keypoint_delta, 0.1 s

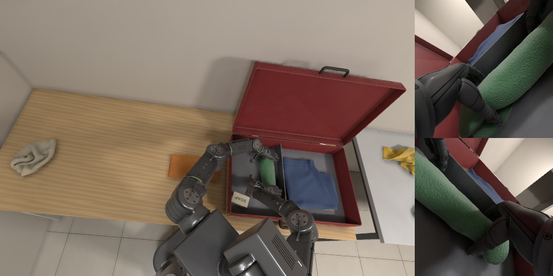R 484 1152 271, 27 96 3, 96 -27 10, 74, tips 12 -4 105, 18 83 106, 3 83 105, -11 83 102, -23 82 89. L 497 1152 450, 27 96 -5, -95 27 16, 81, tips 12 15 102, 17 -83 105, 3 -82 105, -10 -83 102, -23 -83 89. Base. Camera 1965, 11 89 45, 99 -12 0

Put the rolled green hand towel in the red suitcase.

R501499500502498500494503499t500500500i500500500m500500500r500500500l500500500 L502500499495499501496502501t501496501i500500500m500500500r500501500l500500500 B500500500
